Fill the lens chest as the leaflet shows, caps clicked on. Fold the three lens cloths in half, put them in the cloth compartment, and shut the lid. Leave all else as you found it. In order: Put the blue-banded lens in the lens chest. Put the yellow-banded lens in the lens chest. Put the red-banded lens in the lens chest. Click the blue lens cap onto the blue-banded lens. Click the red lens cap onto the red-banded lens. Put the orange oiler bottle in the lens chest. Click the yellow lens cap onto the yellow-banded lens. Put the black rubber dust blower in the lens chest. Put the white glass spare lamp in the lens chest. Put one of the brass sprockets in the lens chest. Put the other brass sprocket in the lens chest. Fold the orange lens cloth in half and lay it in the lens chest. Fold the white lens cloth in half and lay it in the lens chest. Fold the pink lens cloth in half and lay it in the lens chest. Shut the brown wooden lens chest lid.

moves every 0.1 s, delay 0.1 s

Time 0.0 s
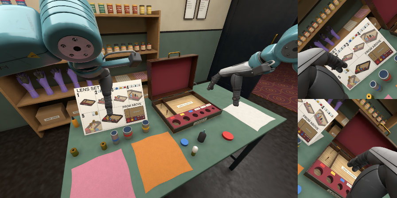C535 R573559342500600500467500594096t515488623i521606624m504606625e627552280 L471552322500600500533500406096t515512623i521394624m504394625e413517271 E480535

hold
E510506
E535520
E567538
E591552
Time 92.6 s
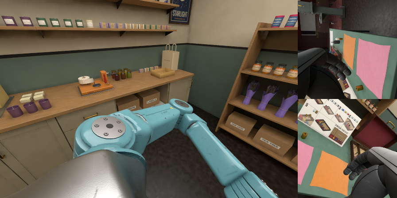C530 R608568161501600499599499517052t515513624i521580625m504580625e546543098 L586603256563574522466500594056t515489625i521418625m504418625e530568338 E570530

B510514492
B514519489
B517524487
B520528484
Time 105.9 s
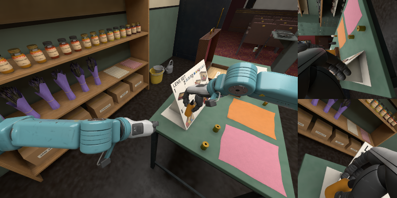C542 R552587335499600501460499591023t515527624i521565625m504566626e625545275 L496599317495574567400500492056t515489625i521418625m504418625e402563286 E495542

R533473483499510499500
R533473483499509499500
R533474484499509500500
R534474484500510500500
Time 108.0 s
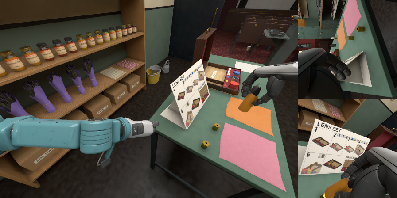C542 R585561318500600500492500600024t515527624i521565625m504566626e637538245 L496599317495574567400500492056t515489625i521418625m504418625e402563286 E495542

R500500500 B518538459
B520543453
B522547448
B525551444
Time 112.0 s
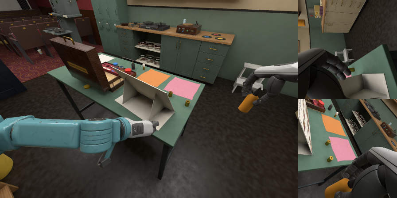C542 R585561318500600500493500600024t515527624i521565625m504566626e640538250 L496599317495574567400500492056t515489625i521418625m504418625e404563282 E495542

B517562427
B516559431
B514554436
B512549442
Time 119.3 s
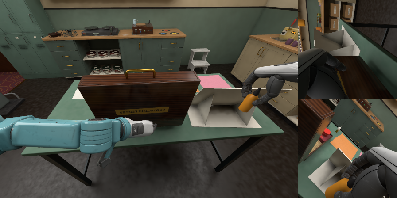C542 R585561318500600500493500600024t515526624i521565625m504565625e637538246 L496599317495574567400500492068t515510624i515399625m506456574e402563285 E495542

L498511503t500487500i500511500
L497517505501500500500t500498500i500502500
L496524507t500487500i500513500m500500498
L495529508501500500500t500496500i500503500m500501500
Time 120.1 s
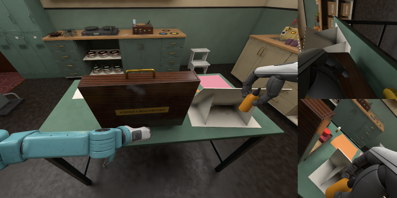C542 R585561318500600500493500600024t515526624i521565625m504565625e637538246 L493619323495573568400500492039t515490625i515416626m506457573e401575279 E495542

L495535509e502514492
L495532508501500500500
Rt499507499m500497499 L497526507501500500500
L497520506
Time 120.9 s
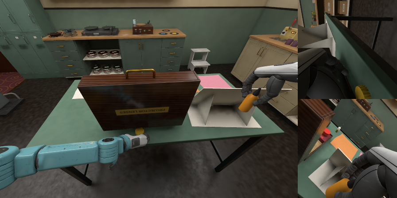C542 R585561318500600500493500600024t514526624i521565625m504566625e637538246 L490638328495571570400500492046t515495625i515412626m506456574e402582275 E495542

hold
Lt500499500i500501500
L499500501t500498500i500502500
L499501502t500488500i500512500m500500498
L500502503t500501500i500499500m500501500
L500502503t500490499i500509499m500500499
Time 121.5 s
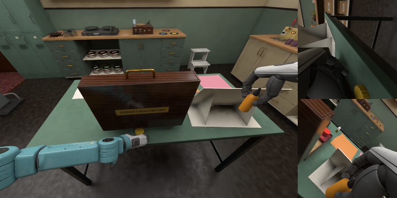C542 R585561318500600500493500600024t514526624i521565625m504566625e637538246 L490639329495571570400500492037t515489625i515418626m506456573e403582275 E495542

L500503504501500500500t500504499i500495499m500500501
L500503504
L500504504t500506500i500494500
L499503504
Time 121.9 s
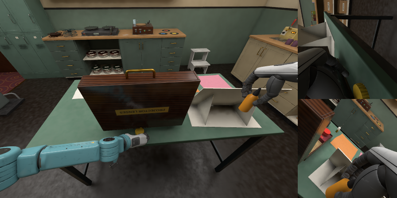C542 R585561318500600500493500600024t514526624i521565625m504566625e637538246 L490640331495570571400500492041t515491624i515415625m506456574e403583275 E495542

L499503505
L500503505
L500504505
L500504504
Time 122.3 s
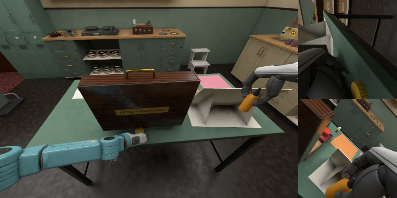C542 R585561318500600500493500600024t514526624i521565625m504566625e637538246 L490641333495570571400500492043t515493624i515414625m506456574e404583275 E495542

Rt501507498 L499504504
L499503505
L499503505
L499503505
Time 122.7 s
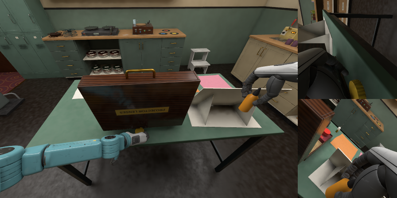C542 R585561318500600500493500600024t515526624i521565625m504566625e637538246 L490643334495570571400500492043t515493624i515414625m506456574e405583275 E495542

L500503505
L500503505
L500503505
L499503505
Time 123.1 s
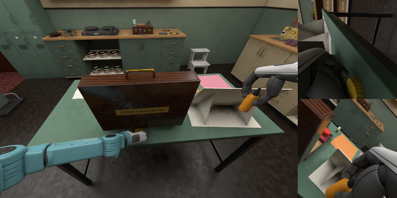C542 R585561318500600500493500600024t515526624i521565625m504566625e637538246 L489644337495570571400500492043t515493624i515414625m506456574e406584276 E495542

L499502506
L499502506
L500501505
L500501505
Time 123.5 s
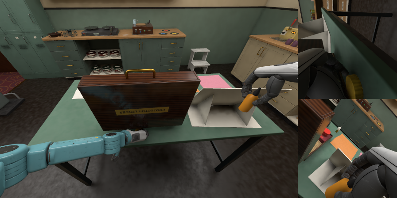C542 R585561318500600500493500600024t515526624i521565625m504566625e637538246 L489645339495570571400500492043t515493624i515414625m506456574e407583277 E495542

L500501504
hold
L500501501
hold
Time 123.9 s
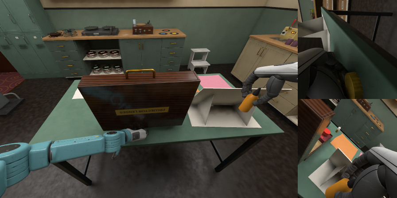C542 R585561318500600500493500600024t515526624i521565625m504566625e637538246 L489645340495570571400500492043t515493624i515414625m506456574e407583277 E495542

hold
Lt500498500i500501500
Lt500493500i500506500
Lt500487500i500512500
Li500512500
Lt500501500i500501500
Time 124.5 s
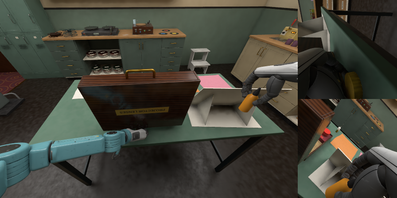C542 R585561318500600500493500600024t515526624i521565625m504566625e637538246 L489646341495570571400500492034t515486624i515420625m506456574e407583277 E495542

Lt500496499i501506499m500500499
Lt501487498i502513498m500500497
Lt501479496i502519496
Lm500500497
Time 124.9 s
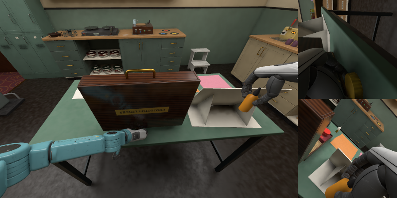C542 R585561318500600500493500600024t515526624i521565625m504566625e637538246 L489646341495570571400500492030t515484624i516423625m506456573e407583277 E495542

Lt502478496i502521496m500500497
Lm500500497
Lm500500497
Lm500500497
hold
Lm500500497
hold
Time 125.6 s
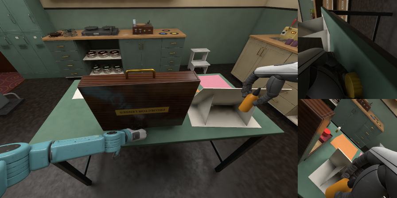C542 R585561318500600500493500600024t515526624i521565625m504566625e637538246 L489646341495570571400500492029t515483624i516424625m506456566e407583277 E495542

hold
L500499498m500499498
L500498495
L501496490500499500500
L502493485
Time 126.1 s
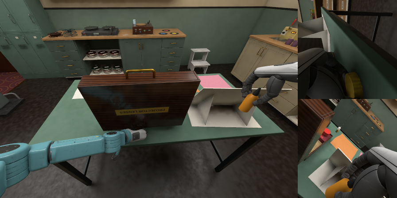C542 R585561318500600500493500600024t515526624i521565625m504566625e637538246 L489645339494570571400500492029t515483624i516424625m506455563e406584277 E495542

L503491480
L504489476e493498496
L504486474e493497497
L504482476e493497497
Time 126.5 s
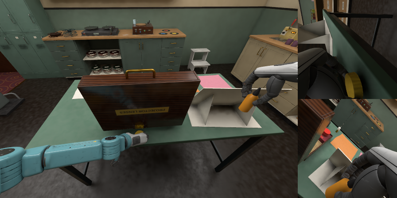C542 R585561318500600500493500600024t515526624i521565625m504566625e637538246 L490642332494570571400500491029t515483624i516424625m506455563e404584275 E495542

L505478479e494496499
L504473484e496493503
L504470488e496490505
L504468491
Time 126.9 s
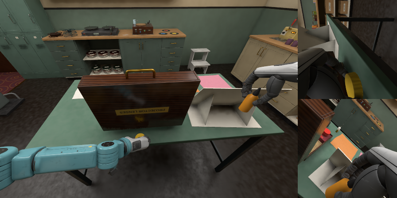C542 R585561318500600500493500600024t515526624i521565625m504566625e637538246 L492631322494570571400500491029t515483624i516424625m506455563e401581275 E495542

L504467491
L504468491
L503468491
L503468492
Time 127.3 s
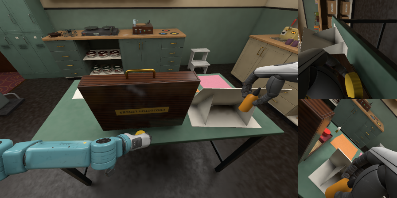C542 R585561318500600500493500600024t515526624i521565625m504566625e637538246 L494619319494570571400500491029t515483624i516424625m506455563e401577277 E495542

L503470492
L504473493t503479496
L503477494
L502482495
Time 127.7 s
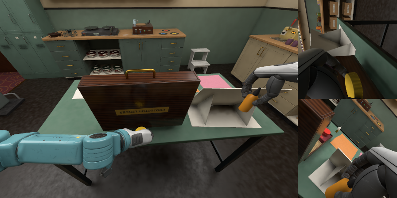C542 R585561318500600500493500600024t515526624i521565625m504566625e637538246 L495605315494570571400500492029t516483624i516424625m506455563e402571282 E495542

L501489497e502491506
Rt501507499i500496499m500497500 L501494499e502493505
L501497499e501497502
hold
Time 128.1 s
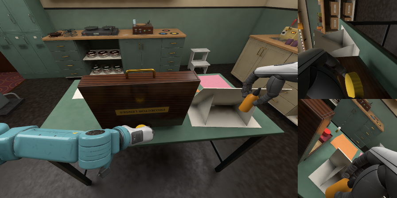C542 R585561318500600500493500600024t515526624i521565625m504566625e637538246 L495600314494570571400500491029t516483624i516424625m506455563e403569283 E495542

hold
hold
hold
B500498500
B499494501
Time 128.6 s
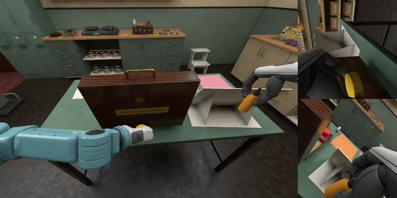C542 R585561318500600500493500600024t515526624i521565625m504566626e637538246 L496600314494570571400500491029t516483624i516424625m506455563e403569283 E495542

B498487502
L501500500 B497481503
B496475504
B495469505
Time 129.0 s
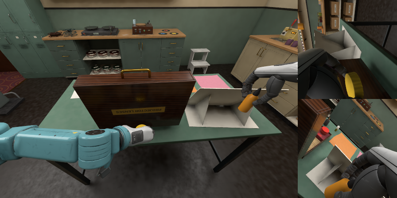C542 R585561318500600500493500600024t515526624i521565625m504566626e637538246 L496600314494570571400500491029t516483624i516424625m506455563e403569283 E495542

B494463506
B493458507
B493453507
B492449508
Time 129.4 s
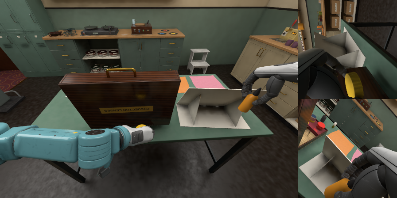C542 R585561318500600500493500600024t515526624i521565625m504566626e637538246 L496600314494570571400500491029t516483624i516424625m506455563e403569283 E495542

B491445509
B491441510
B491437510
B490435510
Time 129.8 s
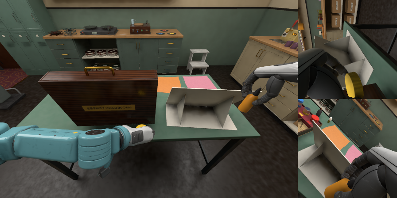C542 R585561318500600500493500600024t515526624i521565625m504566626e633538246 L496600314494570571400500491029t516483624i516424625m506455563e399569284 E495542

B490433511
B489431511
B489429511
B489429511
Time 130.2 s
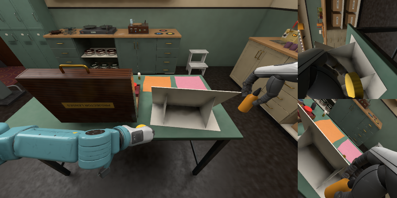C542 R585561318500600500493500600024t515526624i521565625m504566626e633538246 L496600314494570571400500491029t516483624i516424625m506455563e399569284 E495542

B489429511
B490430511
B490431511
B490432511
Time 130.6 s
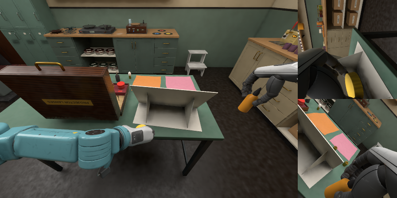C542 R585561318500600500493500600024t515526624i521565625m504566626e633538246 L495600314494570571400500491029t516483624i516424625m506455563e399569284 E495542

B490434511
Rt499507499m500496498 B490437510
B491441510
B491445509
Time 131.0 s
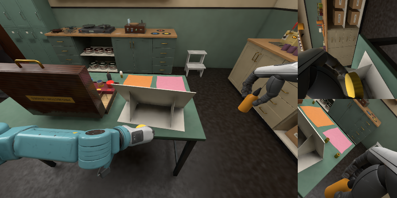C542 R585561318500600500493500600024t515526624i521565625m504565625e633538246 L495600314494570571400500491029t516483624i516424625m506455563e399569284 E495542

B492448508
B493452507
B493458507
B494463506
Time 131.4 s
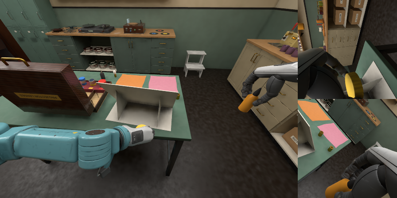C542 R585561318500600500493500600024t514526624i521565625m503565625e634538246 L495600314494570571400500491029t516483624i516424625m506455563e400569284 E495542

B495469505
B496474504
B497480503
B498486502
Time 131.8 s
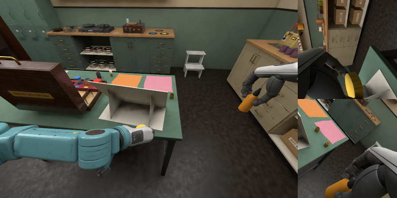C542 R585561318500600500493500600024t514526624i521565625m503565625e635538246 L495600314494570571400500491029t516483624i516424625m506455563e401569283 E495542

B499493502
B499497502
Rt501507498m501497499 B499495505
B499488512
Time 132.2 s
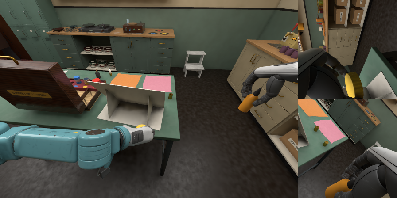C542 R585561318500600500493500600024t514526624i521565625m504565625e637538246 L496600314494570571400500491029t516483624i516424625m506455563e403569283 E495542

B498480519
B497474526
B496468532
B495461538
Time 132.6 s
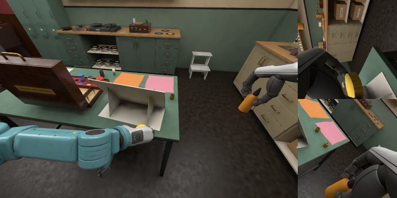C542 R585561318500600500493500600024t515526624i521565625m504565625e635538244 L495600314494570571400500491029t516483624i516424625m506455563e402569285 E495542

B495455543
B495451548
B495446553
B495442557
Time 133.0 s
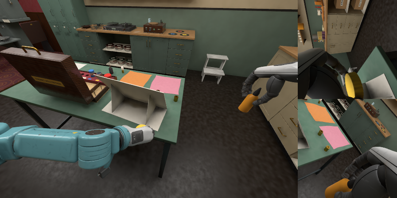C542 R585561318500600500493500600024t515526624i521565625m504565625e637538246 L496600314494570571400500491029t516483624i516424625m506455563e403569283 E495542

B495438561
B495435564
B494433566
B494431568
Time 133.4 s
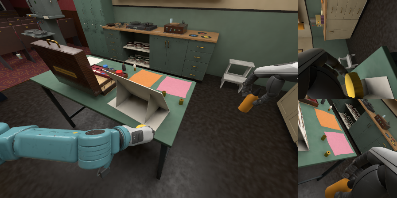C542 R585561318500600500493500600024t515526624i521565625m504565625e633538243 L495600314494570571400500491029t516483624i516424625m506455563e400569286 E495542

B495430570
B495429570
L500501501499500501500t501478496 B494430569
B494430569
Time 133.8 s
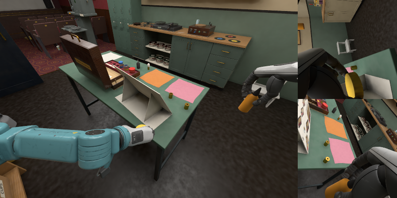C542 R585561318500600499493500600024t515526624i521565625m504565625e633538243 L495600314494570571400500491029t516483624i516424625m506455563e400569286 E495542

L500500500500500500500 B495432568
L500500501 B495434565
B495437562
B494440559
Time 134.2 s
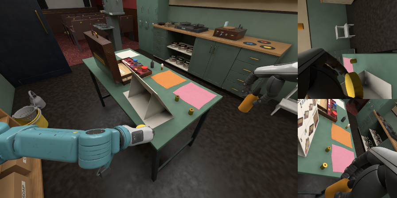C542 R585561318500600499493501600024t515526624i521565625m504565625e633538243 L495600314494571570400500491029t516483624i516423625m506455563e401569286 E495542

Rt502507499 B495444556
B495448551
B495453546
B496459540
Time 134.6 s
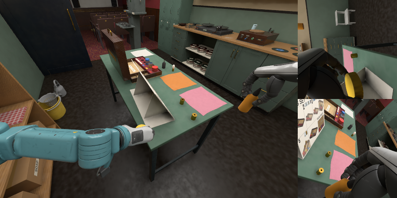C542 R585561318500600499493500600024t516526624i521565625m504565625e634538244 L495600314494571570400500491029t516483624i516423625m506455563e401568285 E495542

B496465535
B496471529
B497478523
B498484516
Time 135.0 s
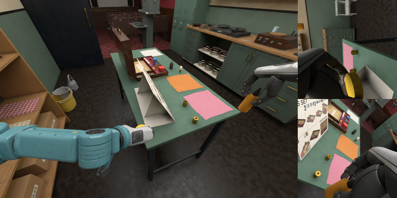C542 R585561318500600500493500600024t516526624i521565625m504565625e635538245 L495600314494571570400500491029t516483624i516423625m506455563e402569284 E495542

B499491509
B500496504
B499495503
Rt499507498 B499488506
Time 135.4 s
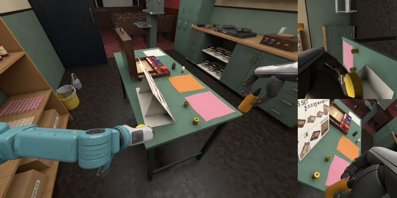C542 R585561318500600500493500600024t516526624i521565625m504565625e637538246 L496600314494571570400500491029t516483624i516423625m506455563e403569283 E495542

B498480510
B497472514
B497465519
B497459522
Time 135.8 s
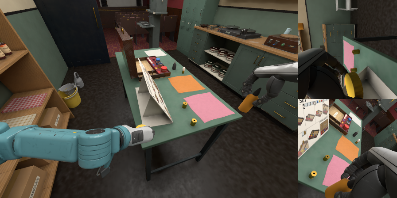C542 R585561318500600500493500600024t515526624i521565625m504565625e635538245 L495600314494571570400500491029t516483624i516423625m506455563e401569284 E495542

B496453525
B496448528
B496443531
B495439533
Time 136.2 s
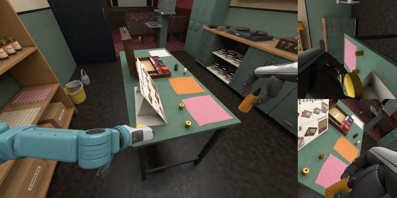C542 R585561318500600500493500600024t515526624i521565625m504565625e637538246 L495600314494571570400500491029t516483624i516423625m506455563e403569284 E495542

B495436535
B495433536
B495431537
B495430537
